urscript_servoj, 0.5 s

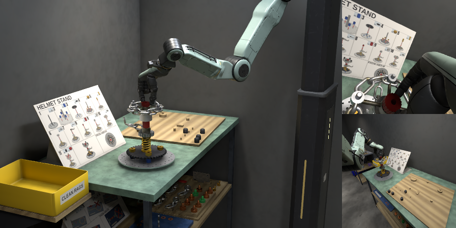R joints -65 31 84 -40 -104 75, 457 493 259, 7 7 -100, 92 -39 4, 10, tips 7 37 147, 21 76 149, 8 54 76, -13 52 67. Torso joints 837. Camera -605 2164 763, 47 -84 -27, -87 -49 0
servoj([-1.1269, 0.5337, 1.4747, -0.7017, -1.8160, 1.3130])
rq_move(234)
set_thumb([0.007, 0.037, 0.147])
set_index([0.021, 0.076, 0.149])
set_middle([0.008, 0.054, 0.076])
set_ring([-0.013, 0.052, 0.067])
set_torso([0.837])

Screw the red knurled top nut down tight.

servoj([-1.1368, 0.5497, 1.4477, -0.7052, -1.8203, 1.3352])
set_thumb([0.008, 0.036, 0.147])
set_middle([0.008, 0.053, 0.079])
set_ring([-0.013, 0.051, 0.069])
